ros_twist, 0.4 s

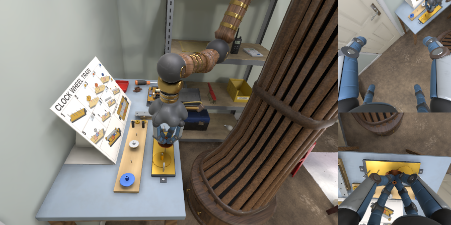R 546 28 99, 0 0 -100, 87 49 0, 7, tips 0 -13 179, 13 0 179, 0 13 179, -14 0 178. L 427 566 582, 49 -16 -86, -27 -96 2, 195, tips 0 110 179, 110 0 179, 0 -110 179, -110 0 179. Camera 720 447 575, -31 -73 -61, -94 35 6

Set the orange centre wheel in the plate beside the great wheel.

right_twist: {linear: {x: 0.000, y: 0.002, z: -0.017}, angular: {x: 0.00, y: 0.00, z: 0.00}}
right_gripper: {position: 0.000}
right_thumb: {thumb_x: 0.000, thumb_y: 0.000, thumb_z: 0.000}
right_index: {index_x: 0.000, index_y: 0.000, index_z: 0.000}
right_middle: {middle_x: 0.000, middle_y: 0.000, middle_z: 0.000}
right_ring: {ring_x: 0.000, ring_y: 0.000, ring_z: 0.000}
left_twist: {linear: {x: 0.000, y: 0.000, z: 0.000}, angular: {x: 0.00, y: 0.00, z: 0.00}}
left_gripper: {position: 0.195}
left_thumb: {thumb_x: 0.000, thumb_y: 0.000, thumb_z: 0.000}
left_index: {index_x: 0.000, index_y: 0.000, index_z: 0.000}
left_middle: {middle_x: 0.000, middle_y: 0.000, middle_z: 0.000}
left_ring: {ring_x: 0.000, ring_y: 0.000, ring_z: 0.000}
